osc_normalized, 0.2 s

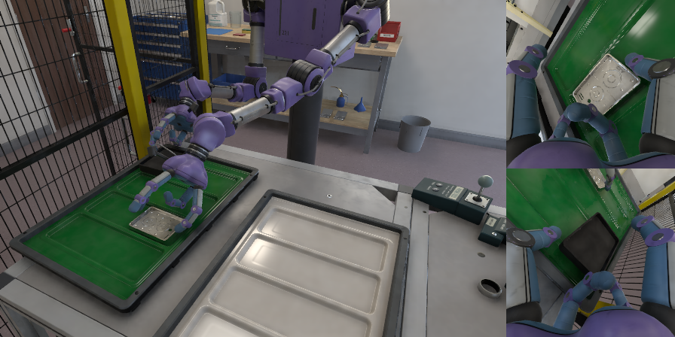R 699 -150 894, 78 31 -55, 37 -93 0, 118, tips 0 -82 179, 105 0 179, 0 55 179, 26 0 113. L 945 117 888, 77 5 -64, 6 -100 -1, 133, tips 0 93 179, 110 0 179, 0 -60 179, 26 0 113. Camera 1326 718 1464, -67 -52 -53, -61 79 0

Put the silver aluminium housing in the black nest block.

[0.000, 0.000, 0.000, 0.000, 0.000, 0.000, -0.21, 0.000, 0.000, 0.000, 0.000, 0.000, 0.000, 0.000, 0.000, 0.000, 0.000, 0.000, 0.000, 0.000, 0.001, -0.027, 0.000, 0.000, 0.000, -0.37, 0.000, 0.000, 0.000, 0.000, 0.000, 0.000, 0.000, 0.000, 0.000, 0.000, 0.000, 0.000]
